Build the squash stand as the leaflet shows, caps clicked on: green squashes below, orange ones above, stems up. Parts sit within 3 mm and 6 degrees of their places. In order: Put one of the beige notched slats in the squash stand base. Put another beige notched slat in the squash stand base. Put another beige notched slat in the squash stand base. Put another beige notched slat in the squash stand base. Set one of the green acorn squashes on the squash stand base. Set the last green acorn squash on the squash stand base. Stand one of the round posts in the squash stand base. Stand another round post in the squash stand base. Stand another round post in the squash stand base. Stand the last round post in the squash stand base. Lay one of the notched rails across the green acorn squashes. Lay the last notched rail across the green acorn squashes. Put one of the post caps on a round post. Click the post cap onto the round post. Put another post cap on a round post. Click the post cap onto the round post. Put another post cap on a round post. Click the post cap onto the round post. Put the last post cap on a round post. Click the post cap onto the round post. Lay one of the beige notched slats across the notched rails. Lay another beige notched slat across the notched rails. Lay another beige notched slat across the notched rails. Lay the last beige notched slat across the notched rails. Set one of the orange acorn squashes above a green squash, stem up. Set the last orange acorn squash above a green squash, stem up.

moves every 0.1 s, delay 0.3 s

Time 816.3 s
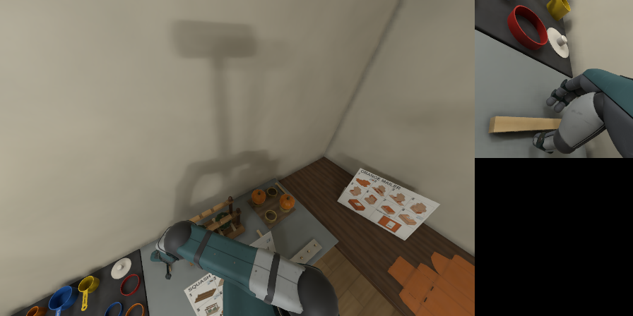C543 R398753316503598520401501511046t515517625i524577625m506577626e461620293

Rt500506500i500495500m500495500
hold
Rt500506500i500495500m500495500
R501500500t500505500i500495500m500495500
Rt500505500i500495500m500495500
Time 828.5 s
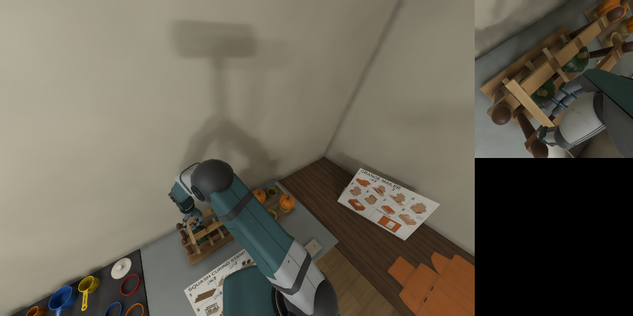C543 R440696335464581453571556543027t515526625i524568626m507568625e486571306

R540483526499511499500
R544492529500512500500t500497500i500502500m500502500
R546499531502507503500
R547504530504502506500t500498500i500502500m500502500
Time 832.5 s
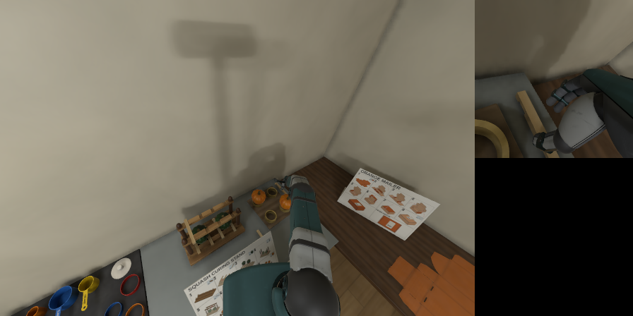C543 R588748434486599507549501587046t515517625i524577626m507577626e565637341

R499519499
R500517500
R500510500
hold
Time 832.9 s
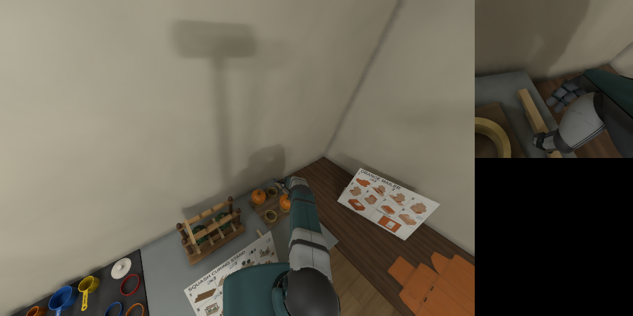C543 R588751434486599507549501587046t515517625i524577626m507577626e564641340

hold
Rt500506500i500494500m500495500
hold
Ri500494500m500495500
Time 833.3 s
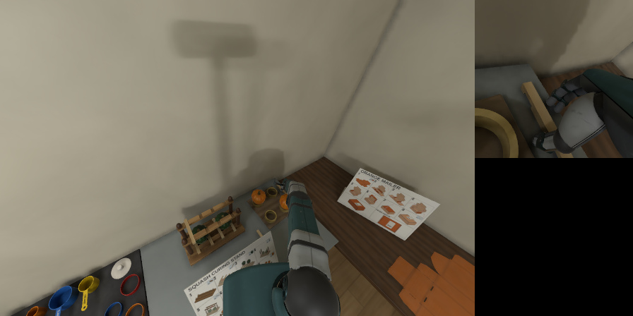C543 R588755434486599507549501587046t515517625i524577626m507577625e564648338

Rt500505500i500494500m500495500
Rt500505500i500494500m500495500
Rt500505500i500494500m500495500
Rt500505500i500494500m500495500
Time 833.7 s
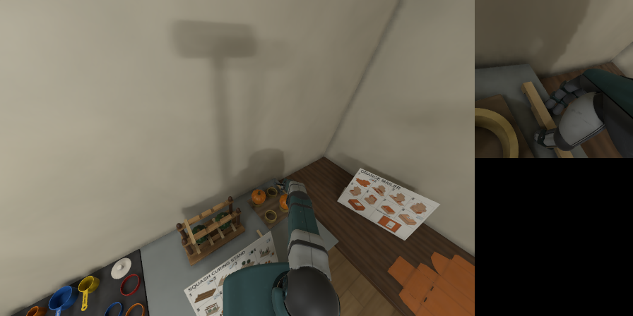C543 R588755434486599507549501587035t515522625i524571626m507572625e564648338

Rt500505500i500494500m500495500
Rt500505500i500493500m500495500
Rt500506500i500493500m500494500
Rt500501500i499498500m500494500
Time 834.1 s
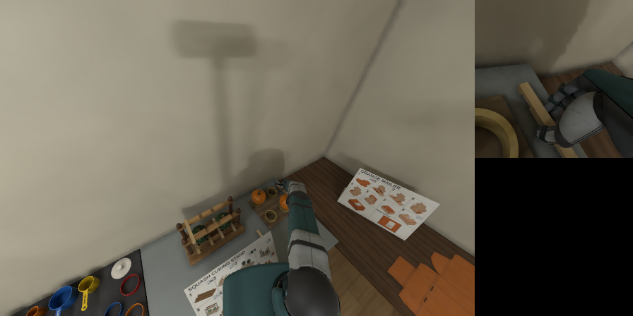C543 R588755434486599507549501587024t515527625i524565626m507566625e564648338

Ri499500499m500494500
Rm500497500
Rt500508498i500494499m500499499
Rt501513497i499492499m499498498
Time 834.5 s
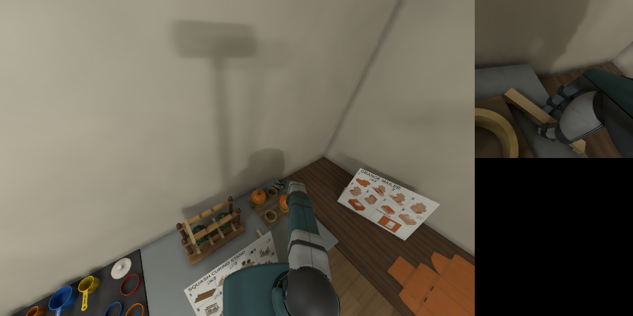C543 R588755434486599507549501587014t515530625i524559626m507559626e564648338

Rt501515496i499492498m499496497
hold
Ri499492497
hold
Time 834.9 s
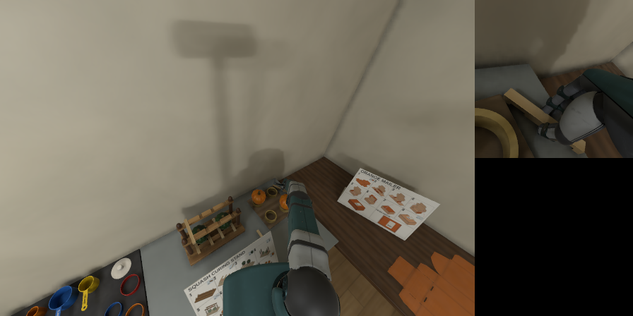C543 R588755434486599507549501587012t515531625i524558626m506558625e564648338

hold
R500495500
R499488500
R494477498499500501500
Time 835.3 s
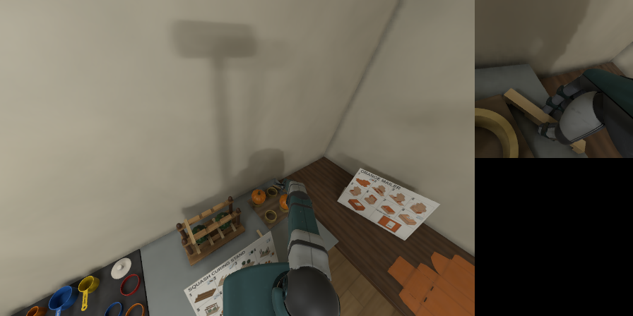C543 R588755434486599507549501587012t515531625i525558626m506558625e564648338

R486469493499500502500
R475464488498501503500
R467464483497501505500
R462465480496501506500
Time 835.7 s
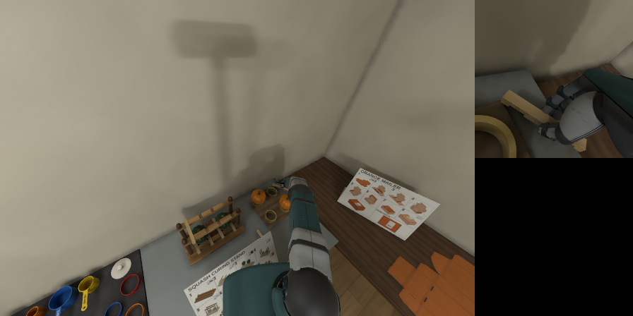C543 R586749433485599507549501587012t515532625i525557626m506558625e564640340

R461468477496502506500
R460470475495502506500
R460471473495502506500
R461472472495503506500
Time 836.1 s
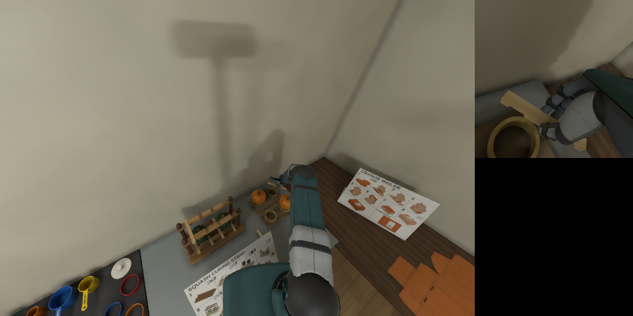C543 R572734426479598504550507586012t515532625i525557626m506558625e560615344

R461473470495504507500
R462474468494504507500t503513497i497492497m500496499
R461474468494504506500
R462475468494504506500
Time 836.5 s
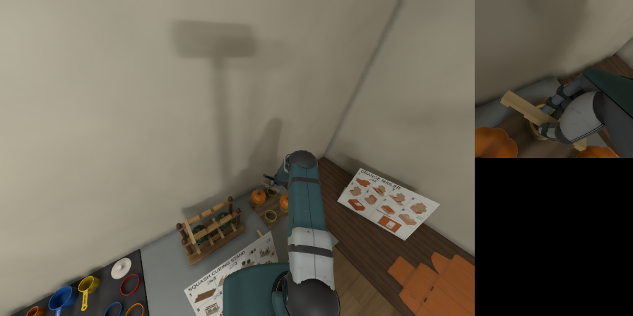C543 R558723416471596500552515584012t515532625i525557626m506558625e553595342

R462475467494504506500
R462475467494504506500
R461475468494504506500
R460475468493504505500
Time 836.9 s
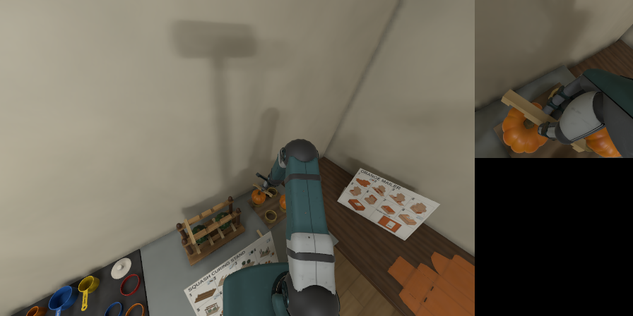C543 R541711400462592495556527578012t515532625i523558626m506558626e546580336

R460476468493504505500
R459477468493505505500
R458478469493505505500
R456481469493504504500
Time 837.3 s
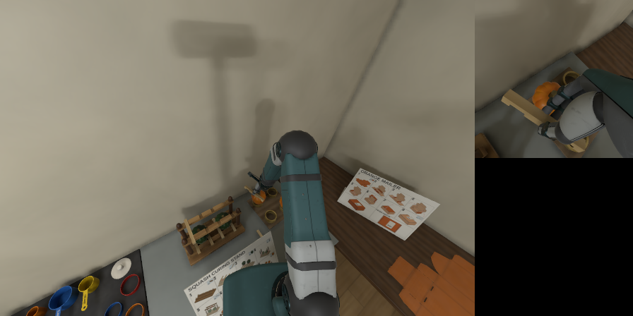C543 R525700387454588491558538572012t515532625i523558626m506558626e538567328

R455485469493504504500
R453489469494505504500
R452493470494505503500
R450500470493505503500
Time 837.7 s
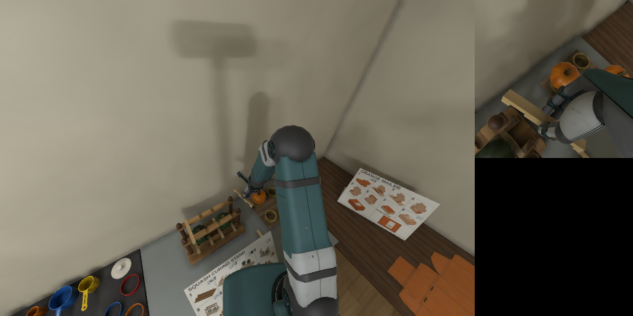C543 R510692375449585487560546565012t515532625i523558626m506558626e530558319

R450506471494505502500
R450510473495505502500
R450512474495505502500
R451515475495505501500
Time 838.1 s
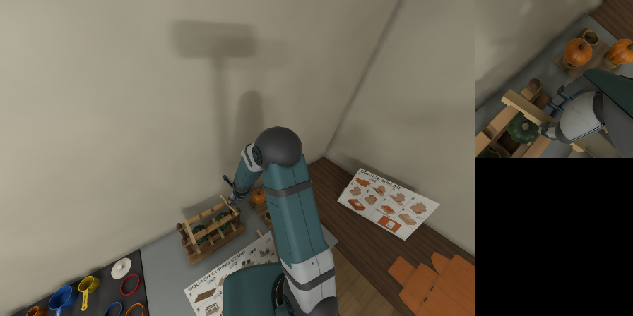C543 R488690361443580483562556555012t515532625i523558626m506558626e520554313

R453516477495504501500
R463516483497503501500
R476514489498503500500
R488509494
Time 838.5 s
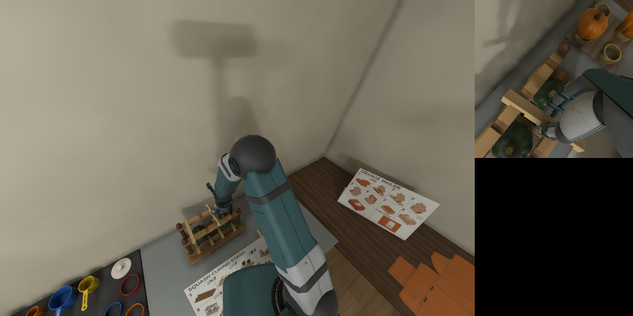C543 R471694352440578482564560547012t515532625i523558626m506558626e507558311

hold
hold
hold
R500503500499501500500
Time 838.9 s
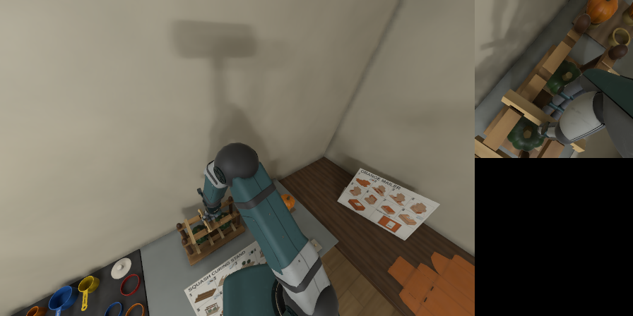C543 R459700346439577481566562542012t515532625i523558626m506558626e499563310

R500506500498502499500
R500507499
R500505500500501500500
R501502500
R501501499
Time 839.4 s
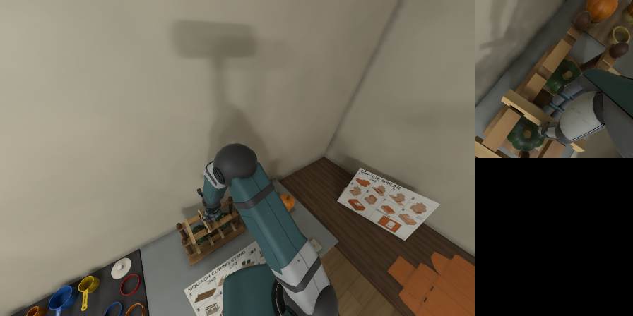C543 R459701346440577481567562541012t515532625i523558626m506558626e498564311

R500501500
R499501502
hold
R501501500
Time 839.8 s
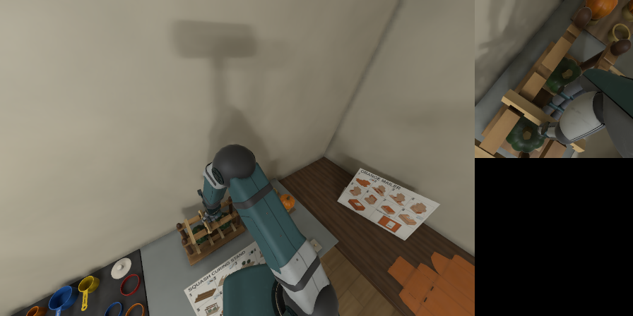C543 R459703346439577482567562540012t515532625i523558626m506558626e498565311

R501501499
hold
hold
R500501500
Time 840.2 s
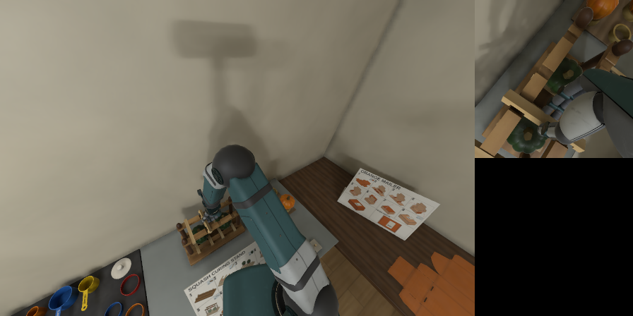C543 R459703346439577482567562540012t515532625i523558626m506558625e498565312

Rt502510497i499493498m500497499
R500501500t501503499i500498499m500499499
Rt500499500i500501500m500501500
Rt500497500i500503500m500503500
Rt500495500i500505500m500505500
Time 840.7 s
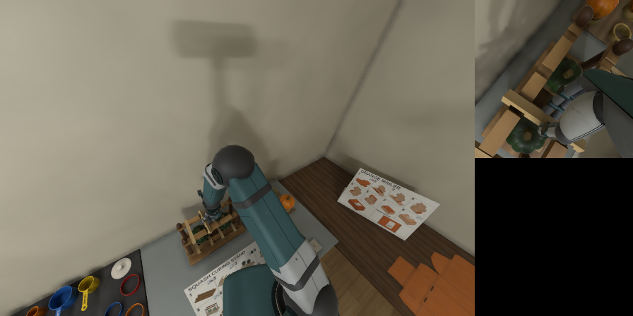C543 R459704346439577482567562540012t515532625i523558626m506558626e497566312

Rt500492500i500510500m500509500
Rt500495500i500508500m500507500
Rt500499500
Ri500501500m500501500
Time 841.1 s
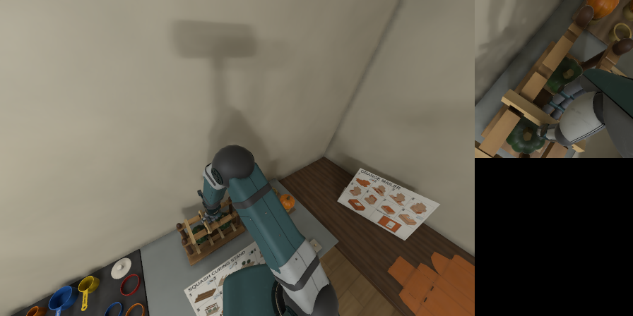C543 R459704346439577482567562540018t515528625i524561626m507561625e497566312

Rt500502500
hold
R500498499
R499497498t500501500
R497498498500499500500t500500499
R496500498
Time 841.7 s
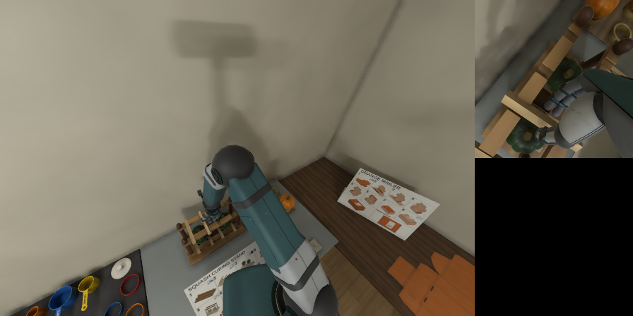C543 R459704346439577482567562540028t515525625i524568626m507568625e497566312

R496501498500499500500
R497501498500499500500
R497500497500499500500
R496500497500499500500
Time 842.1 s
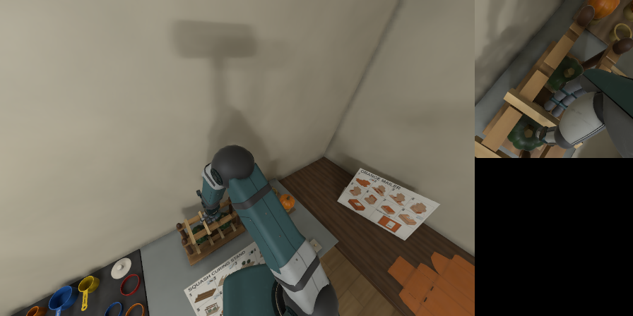C543 R458703346439577481567562541028t515526624i524568626m507568625e497565311

hold
hold
R503500502
R505499503500501500500
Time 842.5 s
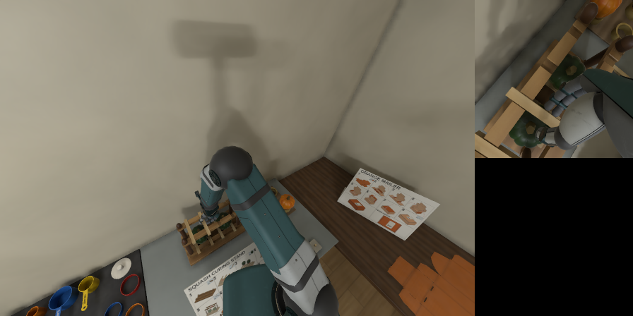C543 R457703345440577480566562541028t515525624i524568626m507568626e496566311

R504499502
hold
hold
hold
